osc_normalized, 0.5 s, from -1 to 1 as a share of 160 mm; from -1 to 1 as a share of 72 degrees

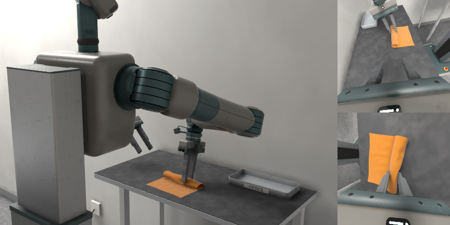R 541 -35 24, -23 1 -97, 97 -7 -23, 29. L 578 233 98, -5 -71 -71, -100 7 0, 60. Base. Camera -787 -948 677, 78 59 -22, 61 -80 0

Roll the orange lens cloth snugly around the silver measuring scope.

[-0.077, 0.011, -0.006, -0.036, -0.443, -0.001, 0.37, 0.000, 0.000, 0.000, 0.000, 0.000, 0.000, 0.06, 0.000, 0.000, 0.000]
